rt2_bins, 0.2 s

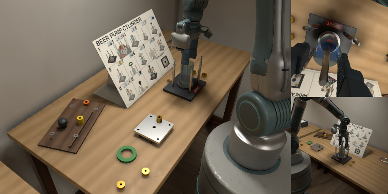R 422 -188 152, -2 10 -99, -13 99 10, 55. Base. Camera -65 611 695, 52 -58 -62, -75 -66 0

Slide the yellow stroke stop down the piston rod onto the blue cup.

0 128 128 156 128 128 128 98 128 128 128
